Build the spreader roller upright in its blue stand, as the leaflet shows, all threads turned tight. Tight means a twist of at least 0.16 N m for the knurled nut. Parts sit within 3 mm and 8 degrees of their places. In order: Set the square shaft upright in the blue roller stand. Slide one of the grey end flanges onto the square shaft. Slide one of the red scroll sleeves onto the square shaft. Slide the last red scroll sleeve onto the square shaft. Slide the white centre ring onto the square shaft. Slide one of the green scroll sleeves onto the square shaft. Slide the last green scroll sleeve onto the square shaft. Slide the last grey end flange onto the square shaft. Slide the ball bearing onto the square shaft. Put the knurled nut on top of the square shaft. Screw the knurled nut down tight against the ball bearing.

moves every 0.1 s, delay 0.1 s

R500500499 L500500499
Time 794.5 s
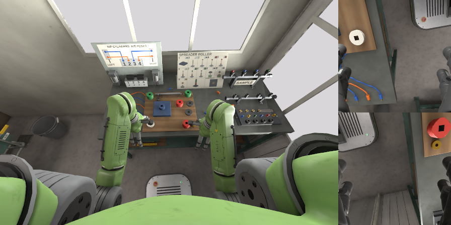C558 R543654311495600507513494599126t518426647i518574647m482574647r482426647e550620235 L465648313507600505486506401126t518574647i518426647m482426647r482574647e451614240

R504500501501499498500t500506500i500494500m500494500r500506500 L497500501500499500500
R510501504502497495500t500512500i500489500m500489500r500511500 L493501504500497500500
R519502510504494490500t500506501i500493502m500493502r500507502e500500501 L486503508500494500500e501507508
R529502516507490484500t500516503i500475504m500475504r500525504 L478506511499492500500
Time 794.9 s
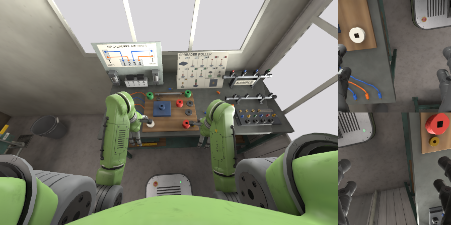C558 R548654313502599510508490599113t518436647i518565647m482565647r482435647e550620236 L461649315507600505490506401126t518574647i518426647m482426647r482574647e451615241

R538499522509487478500t500500499i500498499m500498499r500502499 L470507514499489500500
R544494526510485474500i500502498m500502498r500498498 L463507516499486500500
R545488529509483471500t500496498i500509497m500509497r500491497 L458507516500485501500
R542483530509483470500t500509501i500486500m500486500r500514500 L456506514500485501500
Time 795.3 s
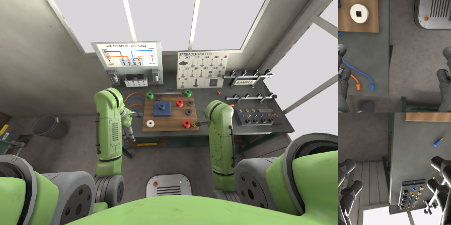C558 R565653323528593524484480597107t518437647i518560648m482560648r482440648e550622236 L448651321507600504507504400126t518574647i518426647m482426647r482574647e451616246

R538478530508483470500t500524501i500465499m500465499r500535499 L455505511499485500500e493499514
R534473530507483469500t500499499i500503499m500503499r500497499 L454504508499486500500
R528468530507483468500 L454504505500486501500
R522465529506483468500 L454503503500486501500
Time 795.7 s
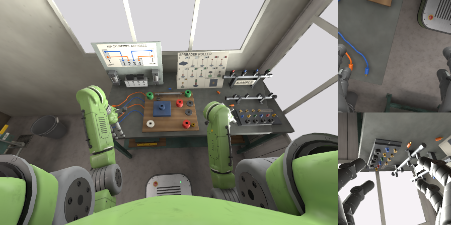C558 R583640339559566546448487585093t518443647i518553648m482553648r482447648e550627238 L426654326506600504531502405126t518574647i518426647m482426647r482574647e446617255

R515463528505483469500 L454502500500487501500e487497512
R509460528505484469500t500498500 L453501497499487501500e486494509
R503459526505484468500 L454500495500487501500
R497460525504484467500 L454499493500487500500
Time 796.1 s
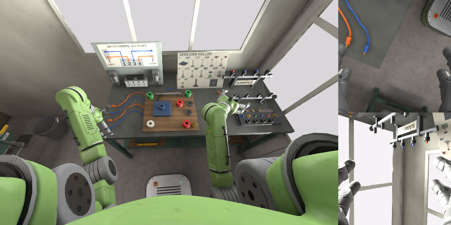C558 R588625350568537563430507571107t518438646i518561647m482561647r482439647e550628238 L408655326506600504547501412126t518574647i518426647m482426647r482574647e442616259

R491460523503485468500 L455499490499487500500
R485461522503485468500 L455499487499488501500
R479463521503485467500 L459498487500489501500
R473467519503486467500 L466498487500491500500
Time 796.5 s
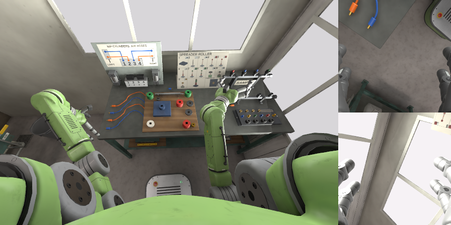C558 R582605362559498580429545554108t518438646i518562647m482562647r482438647e551631239 L386655322505600504565500424126t518574647i518426647m482426647r482574647e432614263

R468470516503486467500 L475498489500493500500
R464473514502486467500 L484498492500495501500
R460477512502486467500 L492498495
R457482510502486468500 L498499498500499501500
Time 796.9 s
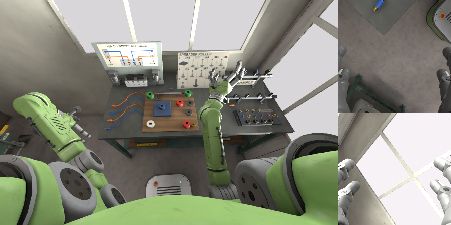C558 R565593370535472590449574543108t518438646i518562647m482562647r482438647e551632240 L378655318505600505570500429126t518574647i518426647m482426647r482574647e428614264

R454488508502487468500 L501499499
R451493506502487467500
R450498503502486467500
R450504500503486467500
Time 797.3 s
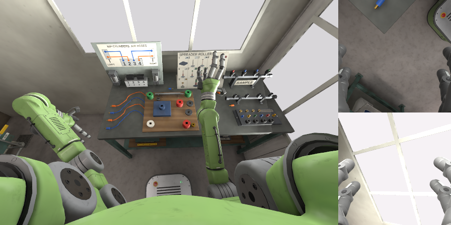C558 R543589373501462592482591538108t518438646i518562647m482562647r482438647e551634241 L378655318505600505571500429126t518574647i518426647m482426647r482574647e428614264

R449510497503486467500
R450515495502486467500
R452520493502486467500
R454526491503486468500
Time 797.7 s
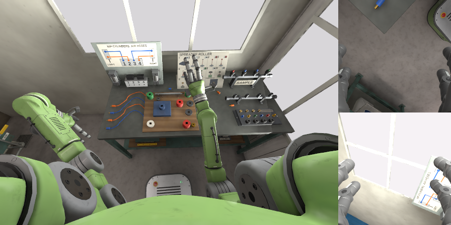C558 R523595372469466589515590540108t518438646i518562647m482562647r482438647e550638242 L378655318505600505571500429126t518574647i518426647m482426647r482574647e428614264

R457532488503485468500
R460536486503484468500
R465540484503484468500
R470544482502484468500
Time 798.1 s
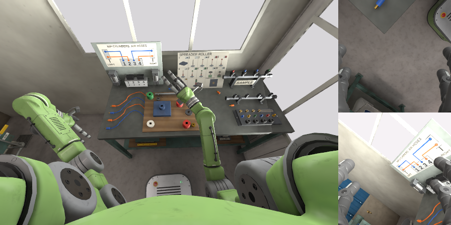C558 R501612366436488576548570553108t518438646i518562647m482562647r482438647e550640244 L378655318505600505571500429126t518574647i518426647m482426647r482574647e428614264

R475548480502484468500
R480550478502483469500
R486551477502482469500
R492553476502482469500
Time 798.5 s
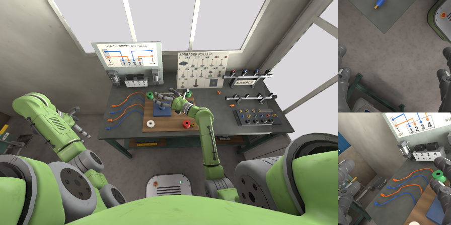C558 R492632358422515560560545566108t518438646i518562647m482562647r482438647e550640245 L378655318505600505571500429126t518574647i518426647m482426647r482574647e428614264

R500553475501482470500
R506552474500481470500
R512551474500480470500
R518549474499480471500
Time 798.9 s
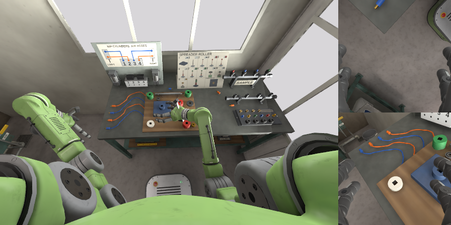C558 R493656347423550539554517583108t518438646i518562647m482562647r482438647e550640246 L378655318505600505571500429126t518574647i518426647m482426647r482574647e428614264

R521543476499482474500
R522535479499484477500
R520525483498488482500
R515516489498492488500
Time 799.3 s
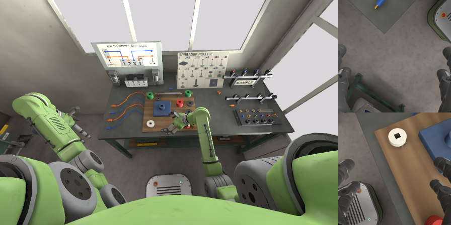C558 R503676336441578520532501595108t518438646i518562647m482562647r482438647e550640248 L378655318505600505571500429126t518574647i518426647m482426647r482574647e428614264

R509509494499495493500
hold
R501499499
hold
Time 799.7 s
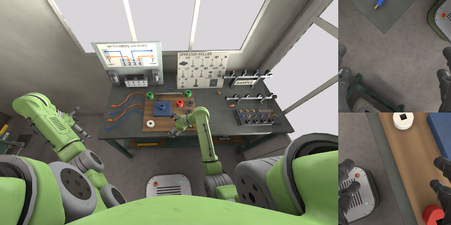C558 R505678334445582516528500596108t518438646i518562647m482562647r482438647e550639248 L378655318505600505571500429126t518574647i518426647m482426647r482574647e428614264

hold
hold
hold
R501499498 L501498498
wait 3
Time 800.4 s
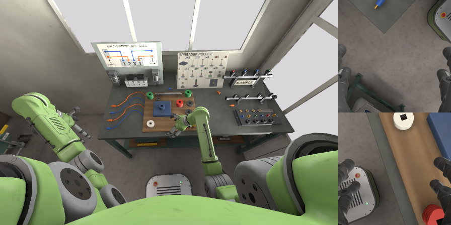C558 R505678334445582516528500596108t518438646i518562647m482562647r482438647e550639248 L378654318505600505571500429126t518574647i518426647m482426647r482574647e428614264

R501500500
R500500500
R500500500
hold
R501499500
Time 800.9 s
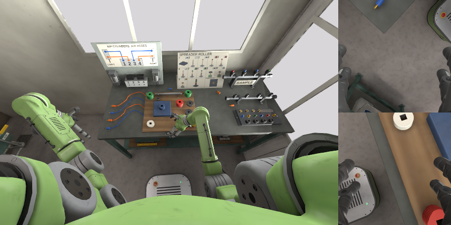C558 R505678334445582516528500596108t518438646i518562647m482562647r482438647e550639249 L378654318505600505571500429126t518574647i518426647m482426647r482574647e428614263

L502499499
hold
L501499499
hold
B506502500
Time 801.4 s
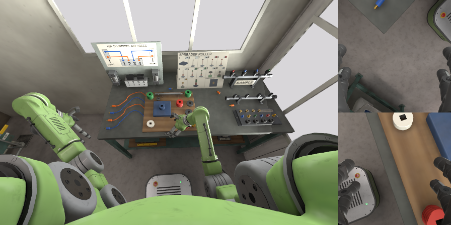C558 R505678334445582516528500596108t518438646i518562647m482562647r482438647e550639249 L378654318505600505571500429126t518574647i518426647m482426647r482574647e428614263

B515505500
B526508500
B536511499
B544513499
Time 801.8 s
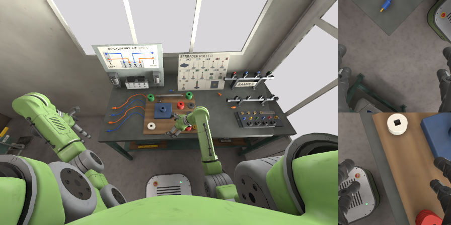C558 R504678336445582517528499596108t518438646i518562647m482562647r482438647e550640250 L378654319504600505571501429126t518574647i518426647m482426647r482574647e428614264

B549515499
B551516499
B551516499
B550516500
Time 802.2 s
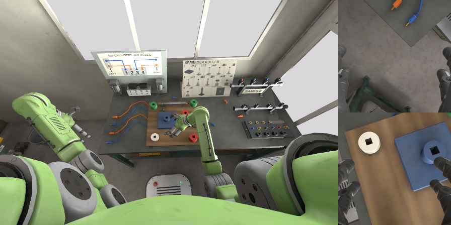C558 R505678334445582516528500596108t518438646i518562647m482562647r482438647e551639245 L378655318505600504571500429126t518574647i518426647m482426647r482574647e429614260

R501499497500500500500 B545514500
B539512499
B531509499
B521507500
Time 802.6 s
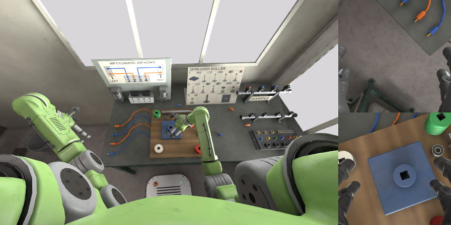C558 R505679334445582516528500596108t518438646i518562647m482562647r482438647e550639247 L378655317505600504571500429126t518574647i518426647m482426647r482574647e429614262

B509503500
hold
hold
hold
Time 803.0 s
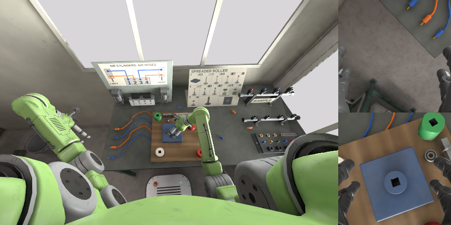C558 R505678334445582516528500596108t518438646i518562647m482562647r482438647e550639248 L378654317505600505571500429126t518574647i518426647m482426647r482574647e429614263

hold
hold
hold
hold
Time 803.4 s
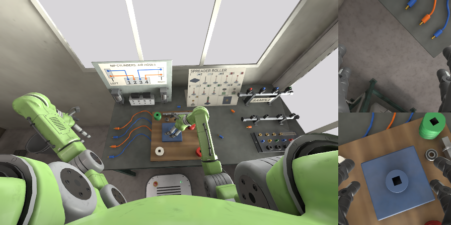C558 R505679334445582516528500596108t518438646i518562647m482562647r482438647e550639249 L378655318505600504571500429126t518574647i518426647m482426647r482574647e428614263

hold
hold
R503500503500499498500t500504500i500499500m500499500r500501500
R505501511499498496500t500509500i500493500m500493500r500507500
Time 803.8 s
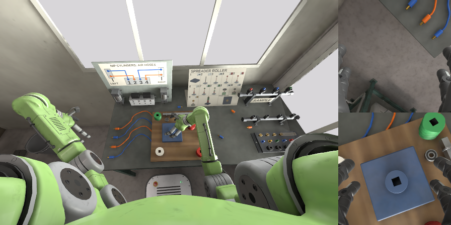C558 R505679335446583516528500596107t518438646i518562647m482562647r482438647e550639250 L378654318505600505571500429126t518574647i518426647m482426647r482574647e428614264

R507503521498496493500t500514500i500488500m500488500r500512500
R509505528497494489500t500510500i500488500m500488500r500512500
R512505534497493486500t500506500i500488500m500488500r500512500
R514505537498492485500t500503500i500488500m500488500r500512500
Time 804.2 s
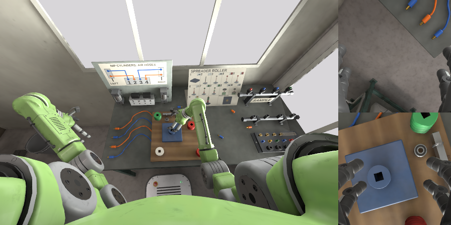C558 R509681347458590508520500598081t518451646i518549647m482549647r482451647e547637266 L378654318505600505571500429126t518574647i518426647m482426647r482574647e428614263

R514505537498492484500t500503500i500488500m500488500r500512500
R513505537499492484500t500506500i500488500m500488500r500512500
R512505536500492484500t500508500i500495500m500495500r500505500
R512507534500493484500t500509500i500495500m500495500r500505500
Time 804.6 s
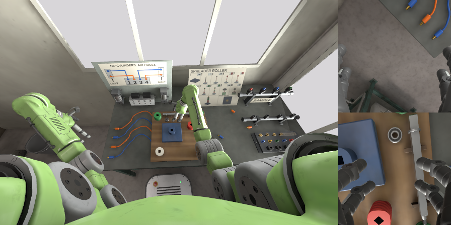C558 R515684361477597502508500600064t518456646i518536647m482536647r482464647e544632282 L378654318505600505571500429126t518574647i518426647m482426647r482574647e428614263

R510510528500493486500t500510500r500503500
R507512519501494488500t500507499i500486497m500486497r500514497
R504511510501496491500t500501500i500498500m500498500r500502500
R502509503501497494500t500504500i500496500m500496500r500504500
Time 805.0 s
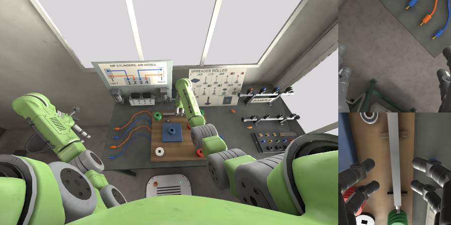C558 R519689372498600499498501600045t518466646i518527645m482527645r482473645e538624297 L378654317505600505571500429126t518574647i518426647m482426647r482574647e428614263

Rt500501500i500505501m500505501r500495501
Rt500501500
R501500499
hold
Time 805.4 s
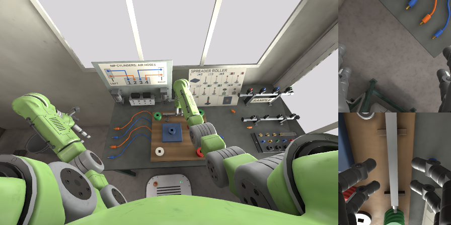C558 R519690373500600500497500600047t518468646i518531646m482531646r482469646e538624298 L378654318505600505571500429126t518574647i518426647m482426647r482574647e428614263

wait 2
R501499499
hold
Rt500502500i500498500m500498500r500502500
R501503498t500504500i500495500m500495500r500504500
R500508498r500504500
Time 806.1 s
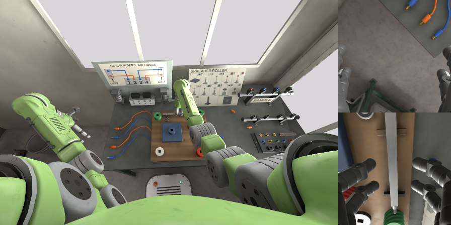C558 R519690373500600500497500600048t518468646i518532646m482532646r482468646e538624297 L378654318505600505571500429126t518574647i518426647m482426647r482574647e428614263

R499513498t500504500i500496500m500496500r500504500
R498516497t500504500i500496500m500496500r500504500
R499515498t500504500i500496500m500496500r500504500
R500512498t500504500i500496500m500496500r500504500
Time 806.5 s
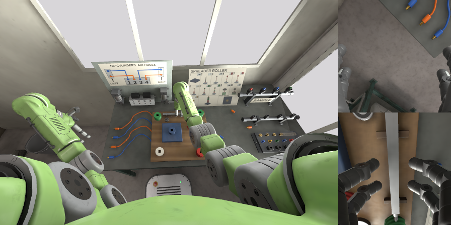C558 R518697372500600500497500600036t518473646i518526646m482526646r482474646e537625298 L378654318505600505571500429126t518574647i518426647m482426647r482574647e428614263

R501508499501499500500t500504500i500496500m500496500r500504500
R501506498t500504500i500496500m500496500r500504500
Rt500504500i500496500m500496500r500504500
R501500499t500504500i500496500m500496500r500504500
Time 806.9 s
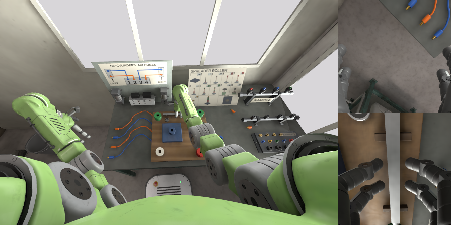C558 R518700372500600500496500600028t518478646i518522646m482522646r482478646e537626297 L378654318505600505571500429126t518574647i518426647m482426647r482574647e428614263

Rt500504500i500496500m500496500r500504500
Rt500504500i500496500m500496500r500504500
Rt500504500i500496500m500496500r500504500
Rt500504500i500496500m500496500r500504500
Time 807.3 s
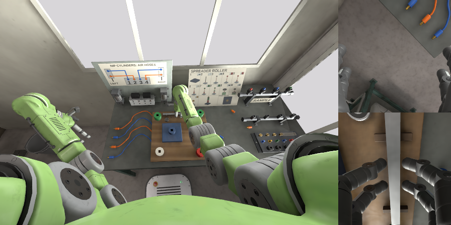C558 R518700372500600500496500600017t518483646i518517646m482517646r482483646e537626297 L378654318505600505571500429126t518574647i518426647m482426647r482574647e428614263

Rt500504500i500496500m500496500r500504500
Rt500499500i500496500m500496500r500504500
Rt500503499i500496499m500496499r500504499
Rt500508497i500488495m500488495r500512495
Rt500515494i500481491m500481491r500519491
Ri500480490m500480490r500521490
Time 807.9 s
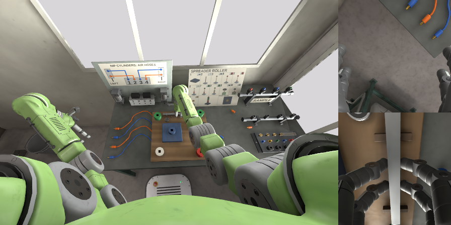C558 R518700372500600500496500600011t518487646i518513646m482513646r482486646e537626297 L378654318505600505571500429126t518574647i518426647m482426647r482574647e428614263

Rt500514494r500520491
Rr500519491
hold
L501499499
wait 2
R500495499
R500489499
R500481499502499500500
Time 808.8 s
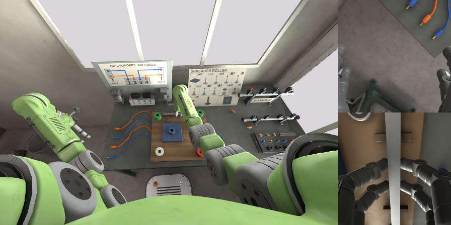C558 R518700372500600500496500600010t518487646i518513646m482513646r482487646e537626297 L378654318505600505571500429126t518574647i518426647m482426647r482574647e428614263

R501477497503497500500
R500473494507493500500
R499472491511488500500
R498475488515485499500
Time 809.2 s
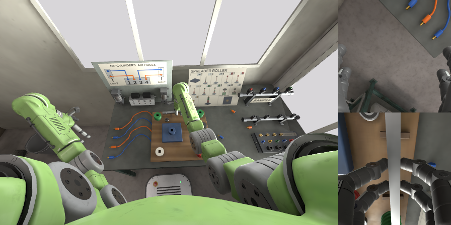C558 R518689370499599511485489598010t518487646i518513646m482513646r482487646e539630288 L378654317505600505571500429126t518574647i518426647m482426647r482574647e428614263

R498477487518483497500
R497479486519482496500
R497480485519482495500
R496483483518483493500
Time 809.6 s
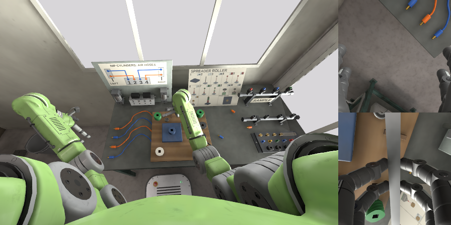C558 R516680365498593538459465584010t518487646i518513646m482513646r482486646e542637270 L378654318505600505571500429126t518574647i518426647m482426647r482574647e428614263

R496485481519484492500
R496485480519484491500
R496486479519485490500
R495486480519486490500
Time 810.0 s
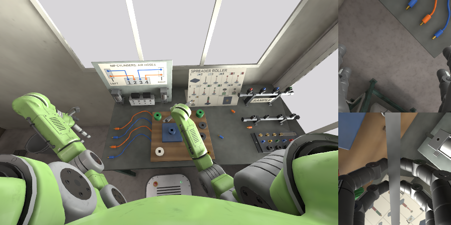C558 R514674359498581559438453563010t518487646i518513646m482513646r482486646e546641256 L378654318505600505571500429126t518574647i518426647m482426647r482574647e428614263

R496487480519486488500
R496486480519487487500
R496486480519488486500
R495486480520490486500
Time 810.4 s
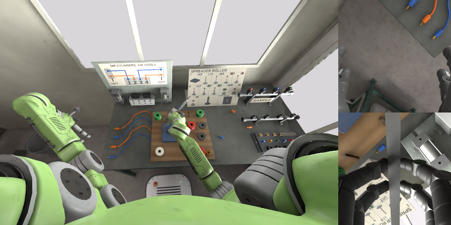C558 R512667350497558581417454531010t518487646i518513646m482513646r482486646e557642237 L378654318505600505571500429126t518574647i518426647m482426647r482574647e428614263

R496487480520491485500
R496487480519491484500
R496488481519492483500
R496491481520494483500
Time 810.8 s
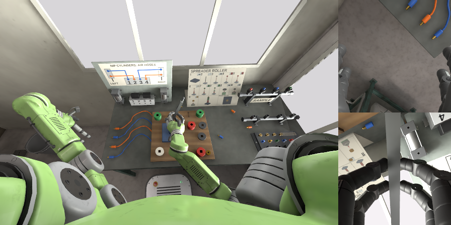C558 R509661342497533594405470507010t519487646i518513646m482513646r482486646e568640231 L378654318505600505571500429126t518574647i518426647m482426647r482574647e428614264

R496495482520496483500
R496499483519497484500
R496503485516498486500
R497504488512499489500
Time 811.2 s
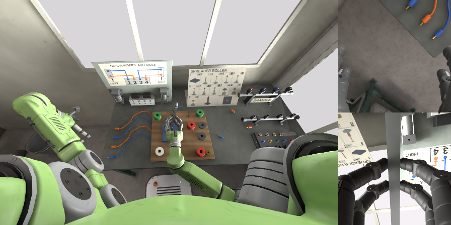C558 R507660335497508600400493497010t519487646i518513646m482513646r482486646e573640233 L378654318505600505571500429126t518574647i518426647m482426647r482574647e428614264

R498503492508500493500
R500501495504500497500
hold
hold
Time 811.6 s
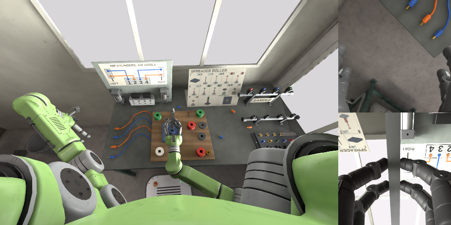C558 R506661333496501600400500496010t519487646i518513646m482513646r482486646e574641234 L378654318505600505571500429126t518574647i518426647m482426647r482574647e428614264

hold
R501499499500500499500
R501501499
R501503500
R500503500501500500500
